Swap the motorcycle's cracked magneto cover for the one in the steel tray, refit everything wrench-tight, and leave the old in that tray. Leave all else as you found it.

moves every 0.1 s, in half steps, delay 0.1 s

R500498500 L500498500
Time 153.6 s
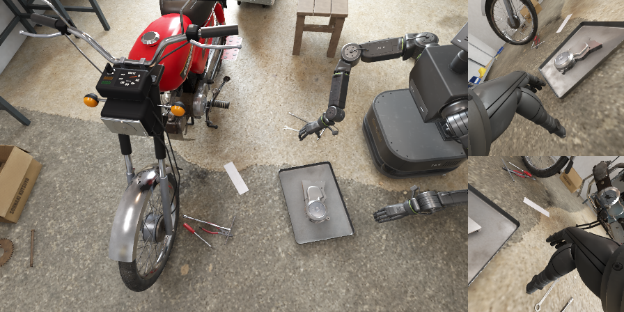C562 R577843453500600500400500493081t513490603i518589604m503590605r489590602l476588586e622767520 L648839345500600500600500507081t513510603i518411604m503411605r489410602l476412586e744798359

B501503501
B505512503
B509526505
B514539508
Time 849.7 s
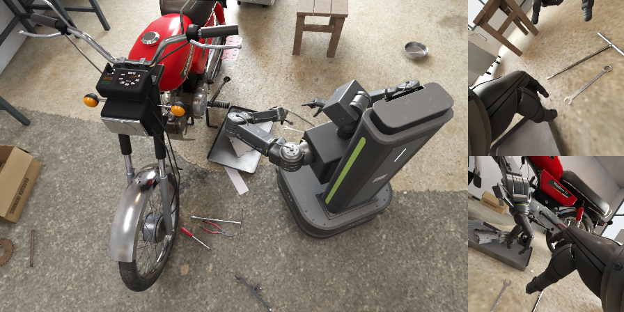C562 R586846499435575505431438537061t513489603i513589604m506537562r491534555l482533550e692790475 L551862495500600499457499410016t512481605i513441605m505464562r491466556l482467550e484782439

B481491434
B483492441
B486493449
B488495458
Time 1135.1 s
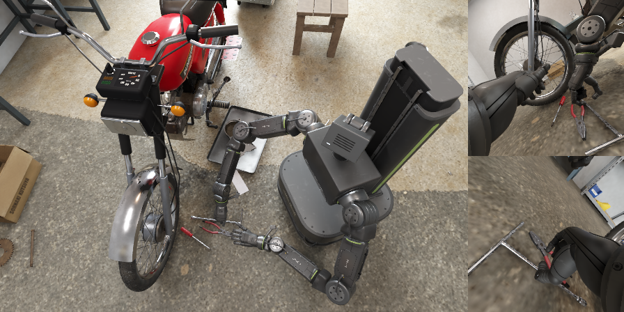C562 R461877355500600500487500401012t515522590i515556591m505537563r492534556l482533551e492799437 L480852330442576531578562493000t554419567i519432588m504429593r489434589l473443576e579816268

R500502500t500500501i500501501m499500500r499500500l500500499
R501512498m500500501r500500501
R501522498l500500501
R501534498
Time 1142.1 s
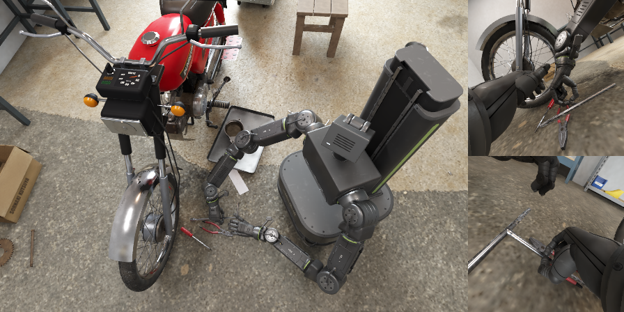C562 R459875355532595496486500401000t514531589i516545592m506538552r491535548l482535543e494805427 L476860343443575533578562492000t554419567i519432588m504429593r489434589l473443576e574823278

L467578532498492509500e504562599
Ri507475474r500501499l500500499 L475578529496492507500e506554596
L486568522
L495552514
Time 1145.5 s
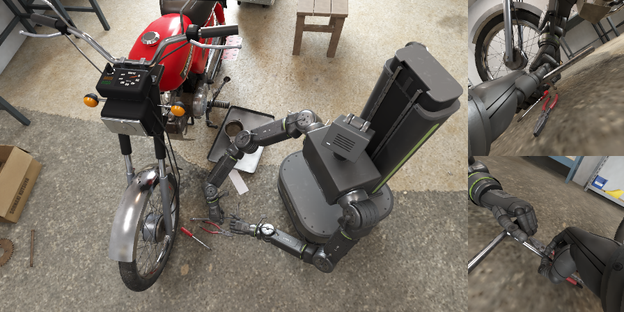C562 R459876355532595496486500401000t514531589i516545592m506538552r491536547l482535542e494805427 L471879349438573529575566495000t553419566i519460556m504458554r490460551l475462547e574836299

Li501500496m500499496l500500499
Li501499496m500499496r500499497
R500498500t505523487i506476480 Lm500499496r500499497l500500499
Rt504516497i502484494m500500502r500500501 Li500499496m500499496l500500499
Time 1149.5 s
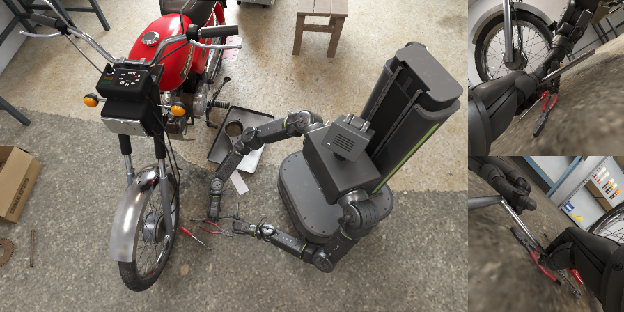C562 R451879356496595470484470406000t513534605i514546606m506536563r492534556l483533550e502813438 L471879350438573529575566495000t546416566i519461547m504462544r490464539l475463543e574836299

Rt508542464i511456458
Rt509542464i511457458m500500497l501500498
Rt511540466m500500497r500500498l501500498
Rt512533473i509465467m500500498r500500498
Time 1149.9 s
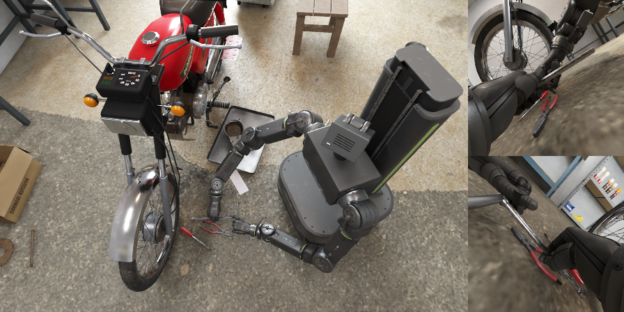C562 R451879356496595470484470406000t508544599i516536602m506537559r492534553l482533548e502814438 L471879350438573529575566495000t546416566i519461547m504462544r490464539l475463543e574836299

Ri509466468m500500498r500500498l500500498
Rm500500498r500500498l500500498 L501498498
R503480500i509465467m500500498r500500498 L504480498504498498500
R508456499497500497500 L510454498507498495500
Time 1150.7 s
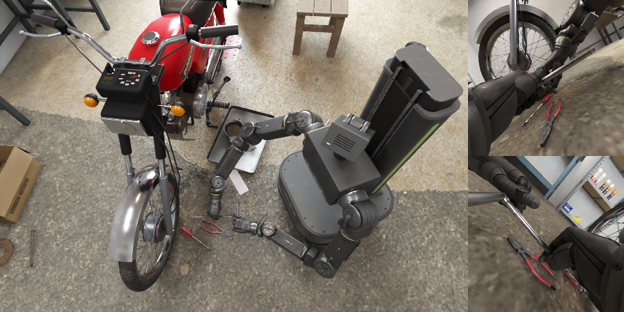C562 R453870355499595469483469407000t508546599i516535601m506538554r492534548l482534544e500809443 L472868350440574532577563500000t546416566i519461547m504462544r490464539l475463543e574832292

R530388489494504492500t513531473i509466468m500500499r499501499l500501500 L533390492528496490500e502460438
R533402481494506495500 L534406482533494492500e519472451
R531422474493508499500i509467470 L535430475539494495500e540484463
R530440468493510502500 L533450468542494497500e554496475
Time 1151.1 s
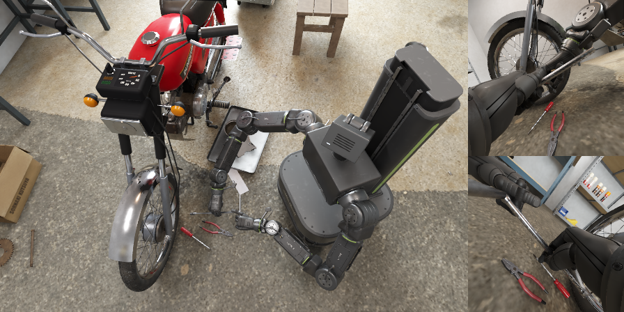C562 R458852353502594466479467408000t509546599i516534601m506539553r491535548l482535543e496798451 L478849349444572541581557510000t546416566i519461547m504462544r490464539l475463543e574825280

R527454466493512505500e482456500 L530466465545496500500e563504486
R529464464493512508500 L530478463545496500500
R530470463493512508500 L529484461547496501500
R529476461494512510500t513532472i508469471r500501499l500500499 L529490461547496501500
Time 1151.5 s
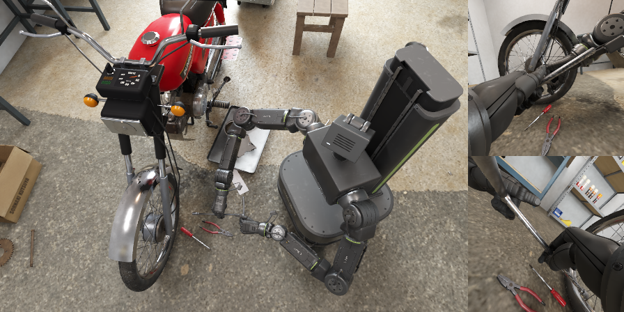C562 R462843348497593463473464411000t509545599i516534601m506539552r491535548l482535543e493791452 L483842345444561556582552526000t546416566i519461547m504462544r490464539l475462543e582825277

R527480460494512510500i509467467 L527492460547496501500
R524482460494514510500 L526496461545498500500
R524482460495514512500 L524496463545498500500
R521484460495514512500t513532472 L524496463547498498500
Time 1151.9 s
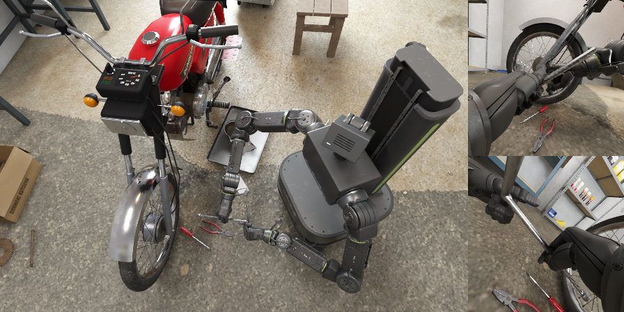C562 R466841342490592461470460413000t509545599i516533601m505540552r491536547l482535542e496799449 L487840340443546568581545538000t546416566i519461546m504462544r490464539l475463543e595828280

R521484460495514512500i509469468 L523496462548498497500
R521484460494514513500i508469469 L523496462546500495500
R521484460495514512500 L524496460546500495500
R521484460495514512500 L523494462546500495500
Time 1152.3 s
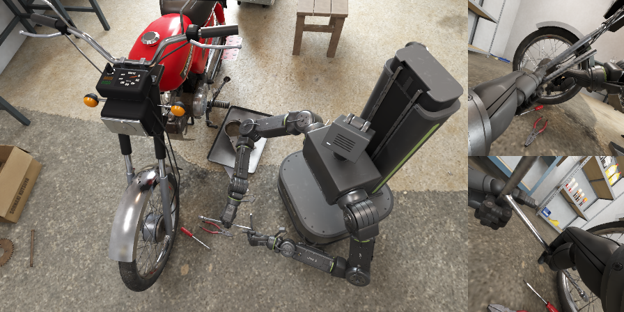C562 R470839334480590461465456417000t509545599i516531600m505540552r491536547l482535542e500809444 L491838333443525579582531549000t546416566i519461546m504462544r490464539l475463543e604831286

R520484462495512512500m500498500 L523494462548500494500
R520484462497512513500 L523492462546502493500
R520484462497512513500 L523492462548502491500
R520484462497512513500 L523490462546504490500
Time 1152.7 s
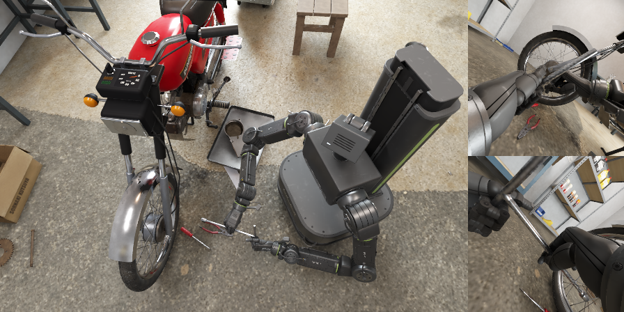C562 R473837327471588461462452421000t509545599i516531599m505540552r491536547l482535542e504816437 L495836327445505583583515554000t546416566i519461546m504462544r490464539l475463543e610832289

R522482463497512513500t512531473e518526455 L521490460546504490500e524492497
R522482463497512513500i508471470e518522455 L523490462547504488500
R520484462498512511500e517520454 L520488462546504487500
R519486463498510511500 L520488462546506487500
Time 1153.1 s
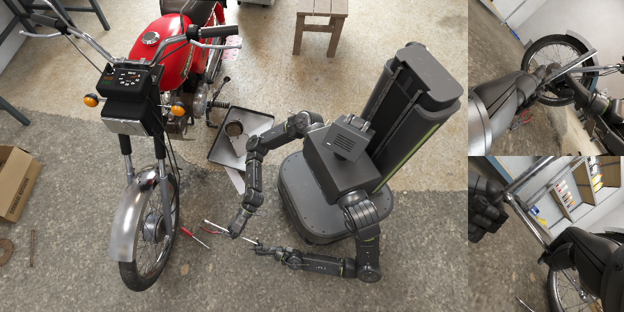C562 R477835321462585463460448424000t509545599i516530599m505539552r491536547l482535542e507821429 L498834321447486583584497553000t546416566i519461546m504462544r490464539l475463543e614831288

R519486463498510511500 L520486462544506486500
R520486465498510511500t512531474 L521486460546506484500e514472462
R519486463498510511500i507472472 L520486459546508484500e513464455
R519486463498510511500 L519486460546508484500e508460451
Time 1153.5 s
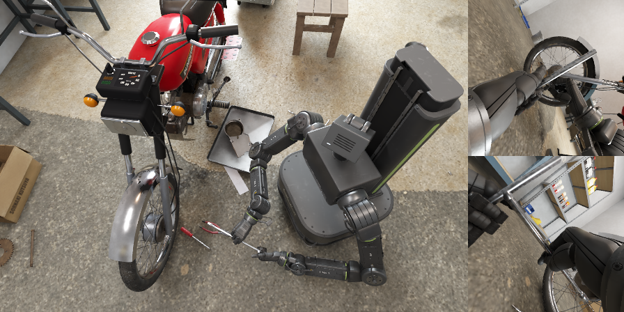C562 R479833315454581465459445427000t510545598i517529598m505539552r491536547l482535542e511824421 L502831315448469579585477547000t546416566i519461546m504462544r490464539l475463543e617827284

R516488469499510510500 L515486465540508485500
R514490475498508509500t512531475 L514488472532506488500l500499499
R510492485i507474472 L509490481521504492500
Ri507475473
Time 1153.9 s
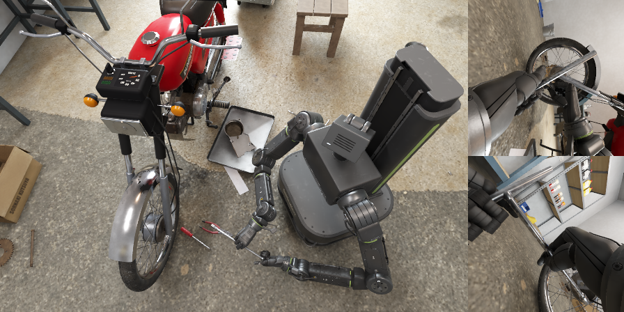C562 R482831309447578468457443430000t510545598i517527598m505539551r491536547l482535542e514826413 L505828308448455572584460536000t546416566i519461546m504462544r490464539l475463543e618821277

Ll500499499
Rt511530476i507477475
Rt510529478
Ri506477475 Ll500499499
B500500499
B501501494
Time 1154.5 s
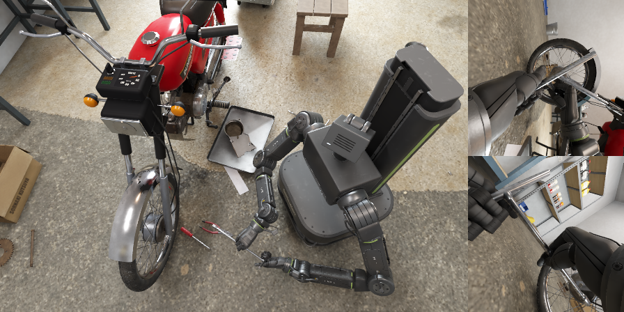C562 R482831308446578468457442431000t511546597i517525596m505539551r491536547l482535542e515826412 L505828307447453570584457534000t546416566i519461546m504462544r490464539l476463542e619820276

B501502486
Rt510528479i507476474 Ll499499499 B502504477
B503505469
B504506460
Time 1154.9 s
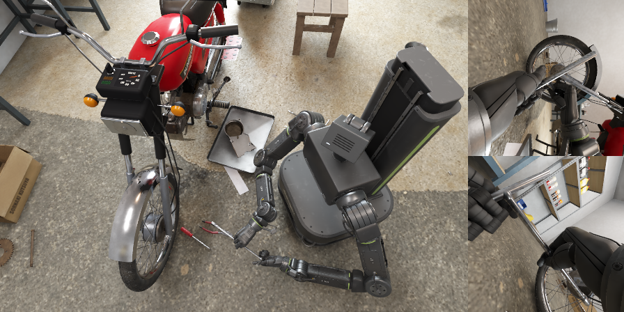C562 R480831310445578470455442432000t511546597i517525596m505539551r491536547l482535542e516827414 L503828309449453572584457532000t546416566i519461546m504462544r490464539l476463542e615820275

B505507452
Ll500499499 B506508444
B507510437
Rt509528480i507476473 B507510431
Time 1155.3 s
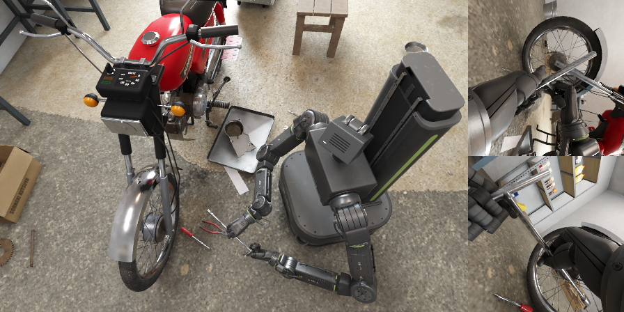C562 R470831323441578478446442439000t511546598i517525596m505539551r491536547l482535542e520827421 L493828319459453578588457519000t546416566i519461546m504463544r490464539l475463542e600820269

B507511426
Ll500499499 B508511422
B509512418
B509513416
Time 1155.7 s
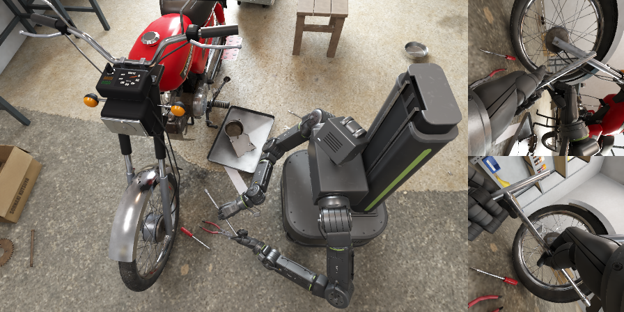C562 R461831342438578489436442450000t511545598i517525596m505539551r491536547l482535542e528827430 L482828333474453584590457503000t546416566i519461546m504463544r490464539l475463542e575820265

B509513414
Ll500499499 B509513413
B509513413
B509513414
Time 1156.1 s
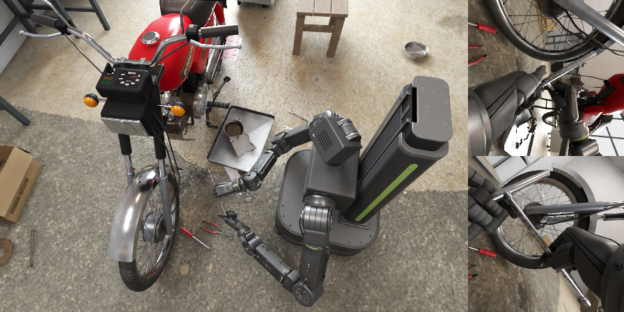C562 R454831369437578504426442466000t510545598i518524596m505539551r491536547l482535542e540827438 L472828356495453588588457481000t546416566i519461546m504463544r490464539l475463542e546820267

B509512417
Ll500499499 B509512420
B508511424
B507511428
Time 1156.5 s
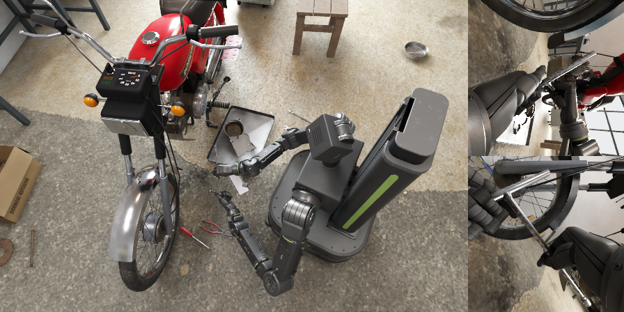C562 R453831401440578521420442488000t510545598i518524595m505539551r491536547l482535542e554827444 L467828383519453586580457458000t546416566i519461546m504463544r490464539l476463541e518820276

R501496498 B507510434
B506509441
B505508448
B504506455
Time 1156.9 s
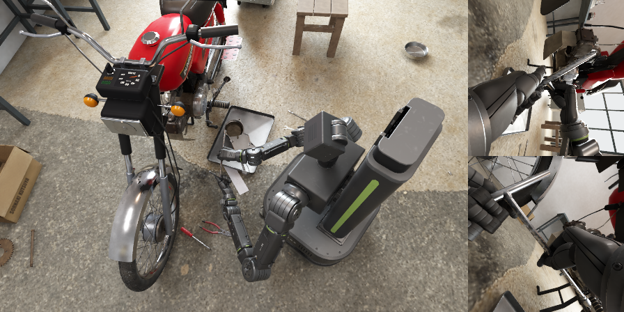C562 R458831423446578532419442503000t510545598i518524595m505539551r491536547l482535542e565826445 L469828402535453581571457444000t546416566i519461546m504463544r490464539l476463541e498820288

B504505463
B503504472
B502503481
B501502490
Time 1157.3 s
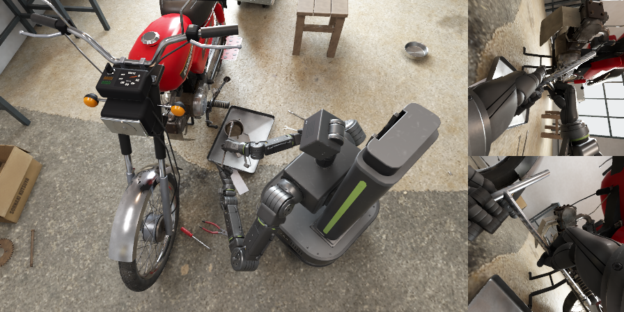C562 R463831434449578537420442512000t510545598i518524595m505539551r491536547l482535542e572826446 L471828413543453577564457437000t546416566i519461546m504463544r490464539l476463541e487820297

hold
hold
R498496499500500500500 L497498500
R485496502 L486496504498500493500
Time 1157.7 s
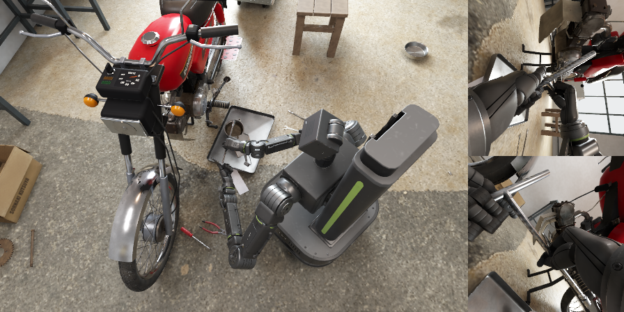C562 R464831437450578539420442514000t511545599i518523595m505539551r491536547l482535542e573826445 L472828415545453575563457435000t546416566i519461546m504463544r490464539l476463541e486820298

R467496508 L468494506496500483500e465480507
R444498512 L448490511494502473500e444466512
R429496515 L433488516493502465500e427454516
R419496517e436464492 L425486516492502461500e423446521
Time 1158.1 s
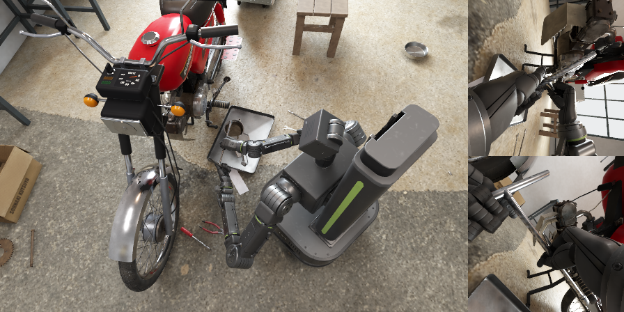C562 R461831438451578539420442514000t511545599i518523594m505539551r491536547l482535542e569825444 L468827416543451576561453436000t546416566i519461546m504463544r490464539l476463541e482818299

R416496517t509528480i506479476e429448502 L420486518490502460500e424442523
R416496517e428434509 L418486518490502460500e428438527
R416496517e425424509 L419486520492500458500e433438531
R422494522i506478474e431422506 L424486523493500457500e435438538
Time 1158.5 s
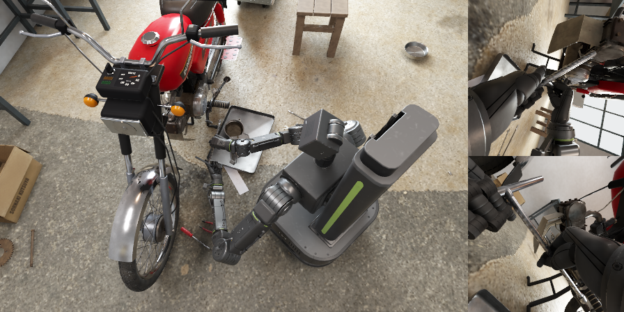C562 R445831441451578539420442514000t510545599i518523595m505539551r491536547l482535542e557817444 L454825419530446578546436438000t546416566i519461546m504463544r490464539l476463541e469809303

R432494529e438426504 L434486530493502459500e435436547
R456492538e460438513 L456486538495502466500e445448548
R482492542499500502500e482454521 L480488541495502475500e460466545
R498492533e497474521 L496492531496502483500
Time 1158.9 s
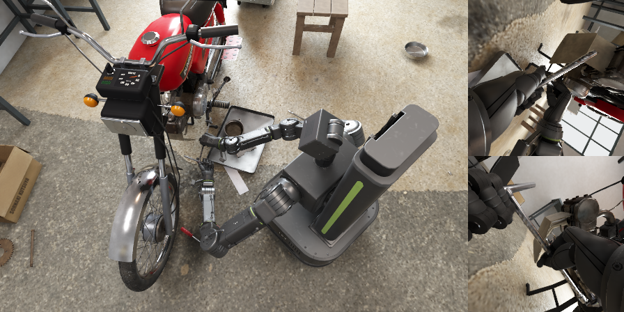C562 R433831445451578539420442514000t510544599i518522594m505539552r491536547l482535542e546805444 L441823423517442580529426440000t546416566i519462546m504463544r490464539l476463541e459799310

R503494518e501488514
Re500496506
Ri506479476
hold
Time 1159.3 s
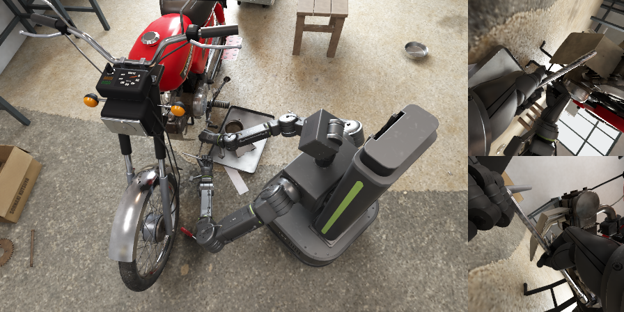C562 R433831449451578539420442515000t510544599i518522594m505539551r491536547l482535542e546802447 L441822427513442581524423441000t546416566i519462546m504463544r490464539l476463541e456797313

hold
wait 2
R499494510 L501498508502500504500
R498494517e498488509 L501498517502500507500
R500494521e498482514 L501498520e493502523
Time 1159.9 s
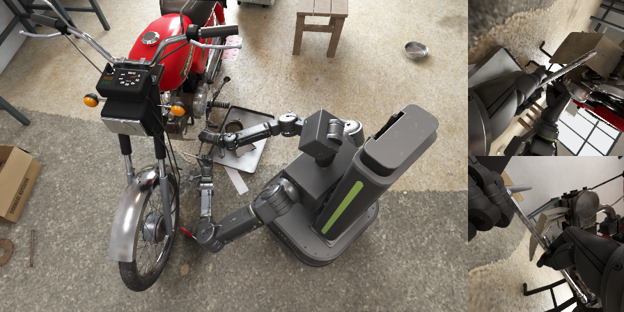C562 R432831450451578539420442515000t510544599i518523594m505539551r491536547l482535542e546802447 L441822428514442580525424441000t546416566i519462546m504463544r490464539l476463541e456797313

R501494517e498482514 L501498517500502503500
R504496511e498488511
hold
hold
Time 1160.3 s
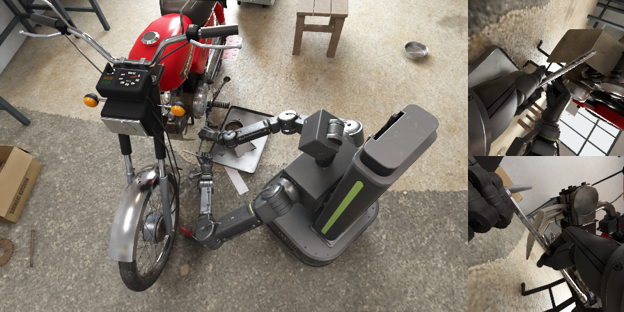C562 R432831453451578539420442515000t510544599i518522594m505539551r491536547l482535542e546799449 L441822431515442580526425440000t546416566i519462546m504463544r490464539l476463541e455798316

hold
R500496500
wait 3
R503496503 L503500503
R503496505 L505500504
L503500505
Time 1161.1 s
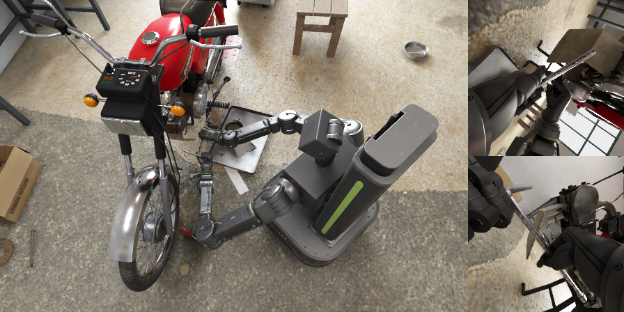C562 R432831453451578539420442515000t510544599i518522594m505539551r491536547l482535542e545799449 L441822431515442580526424440000t546416566i519462546m504463544r490464539l476463541e455798317

R502496504 L502498504
R503496505t509529479i505480477 L502498504
R502496507 L503498505
L503498505
R502496507 L503498505
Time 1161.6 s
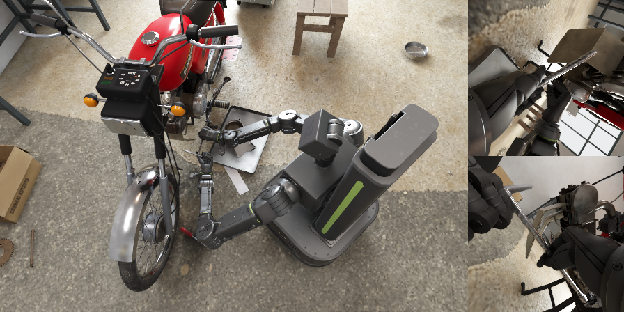C562 R432831453451578539420442515000t510544599i518522594m505539551r491536547l482535542e546799449 L441822432515443580527424441000t546416566i519462546m504463544r490464539l476463541e455798317

hold
R502496507
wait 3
R502496504 L503496503
R502496501 L503496500
hold
R503498503 L503498500
hold
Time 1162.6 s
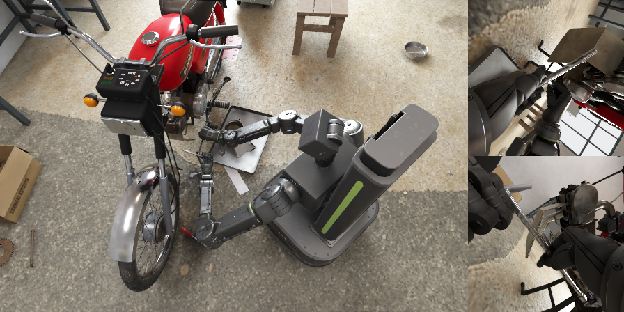C562 R432831454451578540420442515000t510544599i518522594m505539551r491536547l482535542e546799449 L441822432516443581526424441000t546416566i519462546m504463544r490464539l476463541e455798317

hold
R502498504
L500498503
hold
hold
L503498503
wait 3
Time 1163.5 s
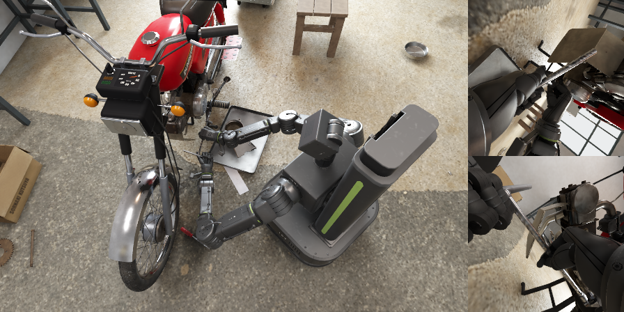C562 R432831453451578540420442515000t510544599i518522594m505539551r491536547l482535542e546799449 L441823432516443580526424441000t546416566i519462546m504463544r490464539l476463541e455799317

R502496501 L501496498
R500496497 L500496494
hold
Ri505480478
hold
hold
Ri506479475
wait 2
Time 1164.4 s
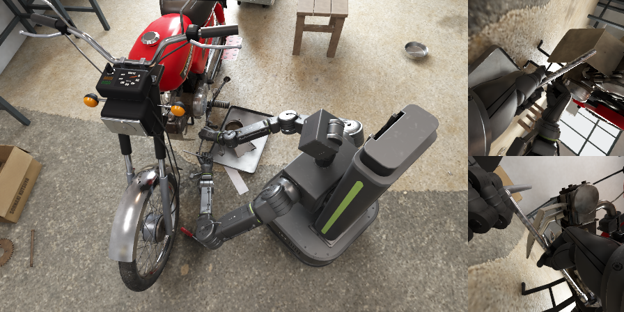C562 R432831453451578539420442515000t510545598i518522594m505539551r491536547l482535542e546799449 L441822431515442580526424440000t546416566i519462546m504463544r490464539l476463541e455798317

hold
R503498500 L503500500
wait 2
R502498501i505480477 L502500501
hold
R502498504 L502500504
R502496504 L502498504
hold
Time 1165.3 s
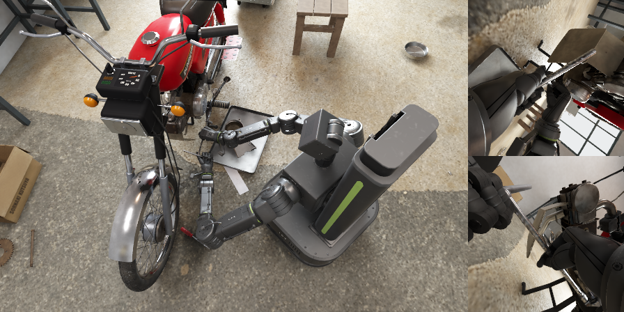C562 R432831453451578539420442515000t510545598i518522594m505539551r491536547l482535542e546799449 L441823432515442580526424440000t546416566i519462546m504463544r490464539l476463541e456799317

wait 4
R500496500 L501496498500500497500
R500496497 L500496497500500494500
L500496497500502494500
L500496497500502494500
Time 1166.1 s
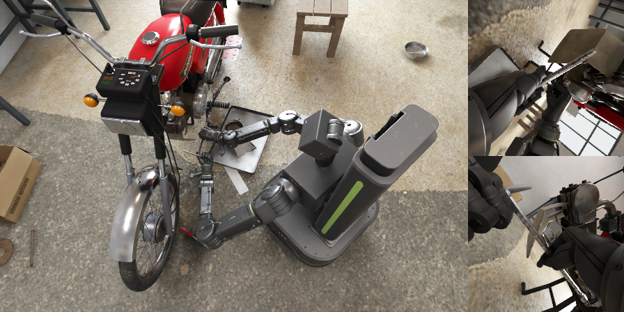C562 R432831453451578540420442515000t510544599i518522594m505539551r491536547l482535542e546799449 L441823432515443581526424441000t546416566i519462546m504463544r490464539l476463541e455798317

R500496500 L500496500
hold
R500496503
L503498503
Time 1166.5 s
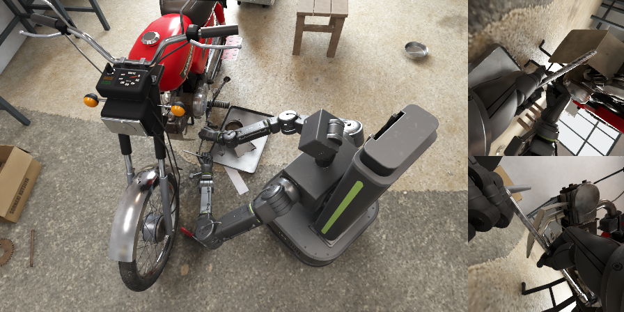C562 R432831453451578539420442515000t510544599i518522594m505539551r491536547l482535542e546799449 L440823432514442580524423441000t546416566i519462546m504463544r490464539l476463541e455798317

R502496504
L502498504
hold
R502496501i505481478
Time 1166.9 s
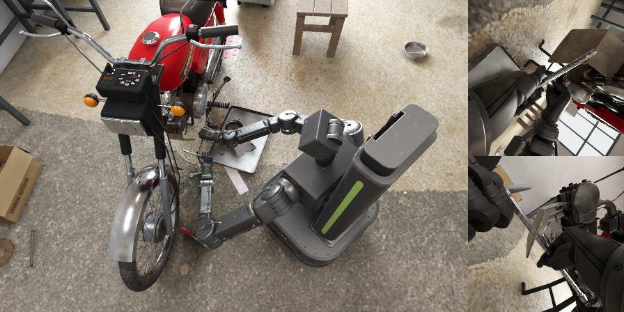C562 R432831454451578539420442515000t510544599i518522594m505539551r491536547l482535542e546799449 L440823432513442580524423441000t546416566i519462546m504463544r490464539l476463541e455798317

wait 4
L503498500
hold
L504500501
hold
hold
L503498500
hold
Ll499499499
R502496501 L502498501
R502496504t510530478i505481479 L503498505
